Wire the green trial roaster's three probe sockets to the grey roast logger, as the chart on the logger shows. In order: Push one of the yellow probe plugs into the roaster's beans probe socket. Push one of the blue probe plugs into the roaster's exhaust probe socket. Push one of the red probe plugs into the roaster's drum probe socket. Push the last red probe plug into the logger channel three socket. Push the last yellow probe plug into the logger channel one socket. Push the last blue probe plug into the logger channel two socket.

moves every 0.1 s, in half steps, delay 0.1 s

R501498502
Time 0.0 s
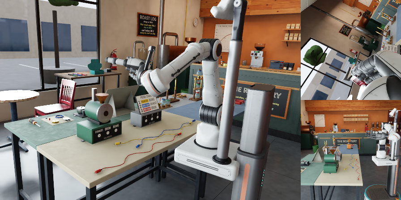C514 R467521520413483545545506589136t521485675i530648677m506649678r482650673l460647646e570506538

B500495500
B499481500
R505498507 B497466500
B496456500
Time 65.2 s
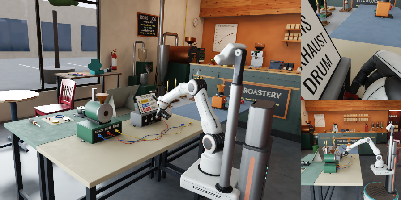C514 R524663749461584537569500573000t523553654i526583657m509565587r486562578l468561571e577566619

Rt500498500i499501500
R503498497t500498500i499502500
Rt500497500i499502500m500500501r500500501l500500501
R506490494t501491500i499508499m500498507r500500504l501498505
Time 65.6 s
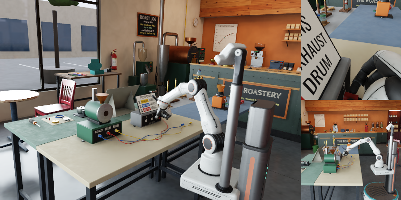C514 R524663749461585537569501572003t523551654i525585657m509565586r486562578l468561571e577566619

R509476490503500501500t501491500i499508499m500500510r500498505l502496508
R519462489503504503500i499505499m500498512r500498507l502497508
R531454487503514503500i500501500m500498510r500496509l500500505
R550458484501524504500m500499507l500500504
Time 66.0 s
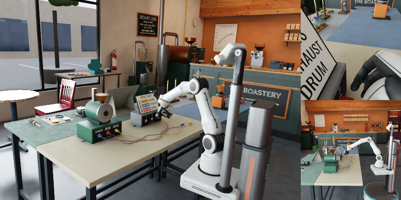C514 R528656747461583540572500569015t524541654i524593656m509562601r486559588l469557580e580563614

R565472485499532504500m500500504r500498505
R574484488497536503500r500500503
R577494489496538501500l501499502
R578498491496540501500
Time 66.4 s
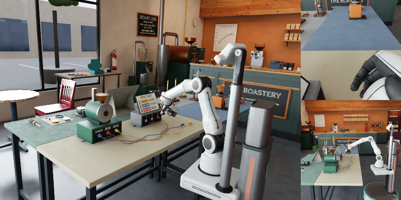C514 R543652745470582548587503549015t524541654i524593656m509562605r486557593l469556583e582561611

R578504493496540501500r500500501
R575506494498540501500m500500501
R574510492498540501500
R572512493498540501500
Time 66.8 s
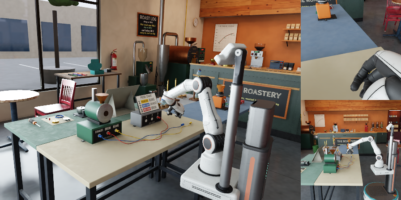C514 R558653744481583553597506525015t524541654i524593656m509562605r486557594l469556584e583561613

R570512494497540499500
R570518494497542499500
R566522495497540499500
R564524496497540499500
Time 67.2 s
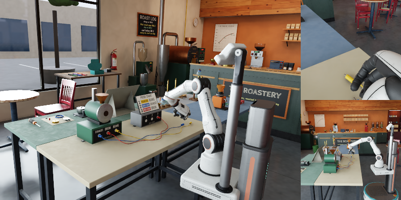C514 R574656743497584555600506496015t524541654i524593656m509562605r486557594l469556584e583564617

R558524496499536498500
R549522495499532498500
R539518496499526498500
R525510497499516498500
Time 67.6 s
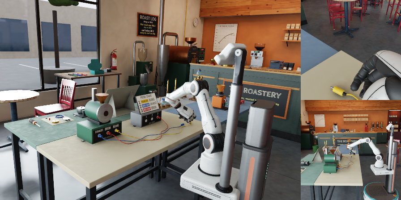C514 R586661743511584553596506471015t524541654i524593656m509562605r486557594l469556584e582568625

R510504498
hold
hold
R509506507t501500500
R519514517500502500500t501506498i501493497m500500498r500500498l501500499
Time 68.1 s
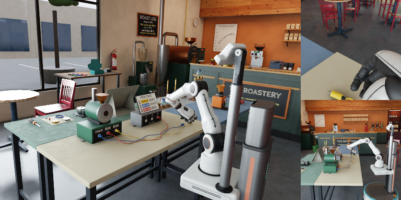C514 R588663743514584552594505467015t524541654i524593656m509562605r486557594l469556584e582571628

R527522527t500502500i500498500m499500500r500501500l501500501
R530528530503502501500t501505499i501495499m500500499r500500499l501500500
R526534525503502501500t501513495i502488495m500500496r500501496l500500497
R519536517t501500500i500498500m500500501r500499500l500499500
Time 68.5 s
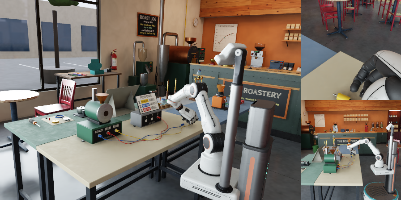C514 R594669749515584552593505465007t525546653i525588655m509561604r486557593l470556584e583575634

R510530509t500494503i499506503r500500502l500500502
R503522503t499491504
R502510499
Ri499503502
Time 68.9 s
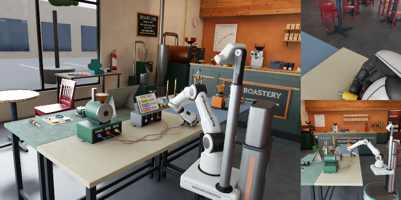C514 R596674751515584553593506465009t525544654i525587655m509561605r486557594l470556585e583577636

Ri499504502
hold
Rt500505500i499501502
Rt500506500i500498502
hold
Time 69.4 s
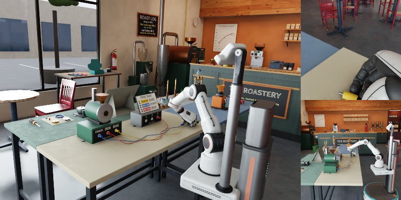C514 R596674751515584552593505465007t525546655i525587655m509561605r486557594l470556585e583577636

Rt500503500i500497502
Rt500502500i500497501
Rt500503500i500497501
Rt500500499i499500500
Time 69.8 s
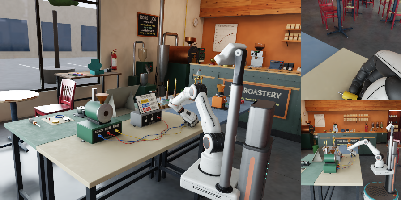C514 R596674751515584552593505465002t525550655i526583656m509561605r486557594l470556585e583577636

Rt500503498i500497499m500500497r500500497l500500497
Rt501506496i501494497m500499495r500500496l501500496
Rt501507497i501494498r500500496l501501496
Rt501507497i501494498m500500495r500500496l501501496
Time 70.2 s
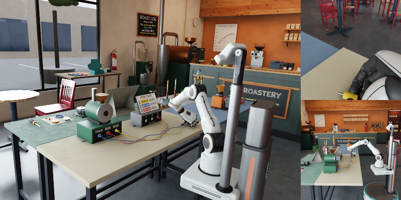C514 R596674751515584552593505465000t525551653i526582654m509561601r486557590l470556581e583577636

Rm500500495r500500496
Rm500500496r500501496l501501497
Rm500500496r500501496l500501497
Rm500500496r500501496l500501497
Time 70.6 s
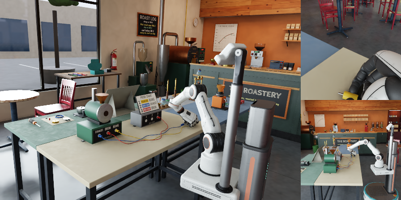C514 R596674751515584552593505465000t525551653i526582654m509561595r486558585l470558577e583577636

R497502499m500500496r499501496l500501497
R497490499503502501500m500501497r499501497l500501497
R497476497504500501500
R486454490504492501500t501506498i501494498m500502498r500502498
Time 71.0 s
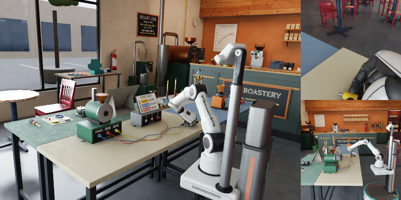C514 R596672751515583554593506465000t525551653i526582655m509562591r486559581l469559573e583576635

R470440483504482501500t500503500i500497500m500502498
R445442471504472501500t500502500r500502499
R426456461502466499500t501504499i501496498
R413466455499462498500t501505498i501495497
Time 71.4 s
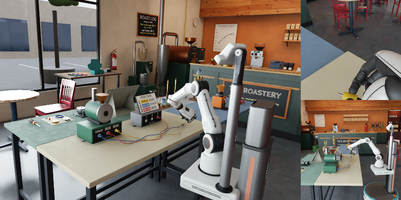C514 R584661746504582558598507483001t524551654i526582656m509564589r486561580l469559573e583567623

R409472454499460498500t501506498i501494497
R410478456499462498500t501507497
R408480457499462498500i501493497
R410482456499460498500t501507497
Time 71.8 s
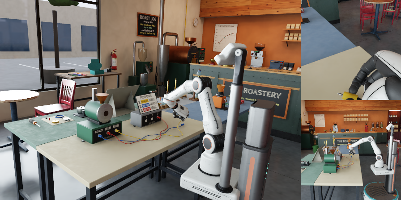C514 R563656736490582556599504512000t524551654i526582656m509564589r486561580l469559573e583560611

R410486456499460498500t501508497i501492496
R407492455499460498500
R405496456499460498500
R405498454500460500500
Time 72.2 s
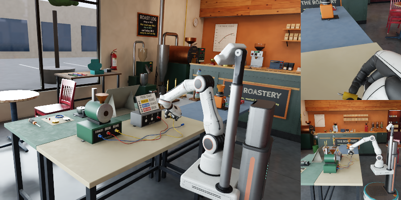C514 R542654726476582551591502541000t524551654i526582656m509564589r486561580l469559573e583557602

R405502456498462501500
R401506457497462499500
R403510461499462498500
R406516470499464498500
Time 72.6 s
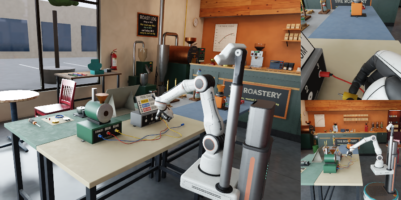C514 R520656717464583542576500564000t524551654i526582656m509564589r486561580l469559573e582556598

R417522483497468499500
R436528504497478499500
R459528517498488501500
R482518515
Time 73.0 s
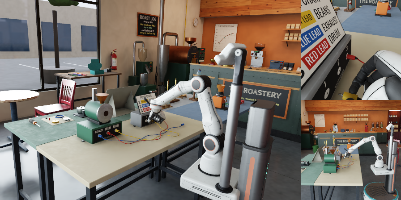C514 R506661715460585535565500576000t524551654i526582656m509564589r486561580l469559573e578558600

hold
R503498501
Rt501505498i501494497
R501500502500500500500t501504499i501495498
